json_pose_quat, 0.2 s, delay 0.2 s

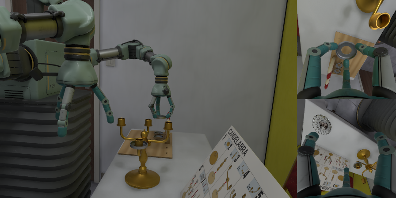R 329 -329 309, 0 0 -100, 0 100 0, 142, tips 0 -82 147, 71 41 147, -71 41 147. L 516 175 213, 3 -10 -99, -68 -73 6, 52, tips 0 34 146, 30 -17 146, -30 -18 146. Base. Camera 551 -845 464, -9 98 -17, 99 10 4
{"right": {"position": [0.329, -0.329, 0.309], "rotation": [0.002, 0.000, -1.000, 0.000], "gripper": 0.142, "thumb": [0.000, -0.082, 0.147], "index": [0.071, 0.041, 0.147], "middle": [-0.071, 0.041, 0.147]}, "left": {"position": [0.516, 0.175, 0.213], "rotation": [0.042, 0.930, -0.364, 0.031], "gripper": 0.052, "thumb": [0.000, 0.034, 0.146], "index": [0.030, -0.017, 0.146], "middle": [-0.030, -0.018, 0.146]}, "base": [0.000, 0.000, 0.000]}

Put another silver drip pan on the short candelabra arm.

{"left": {"position": [0.535, 0.070, 0.262], "rotation": [0.078, 0.927, -0.363, 0.060], "gripper": 0.038, "thumb": [0.000, 0.026, 0.144], "index": [0.019, -0.011, 0.143], "middle": [-0.020, -0.012, 0.143]}}
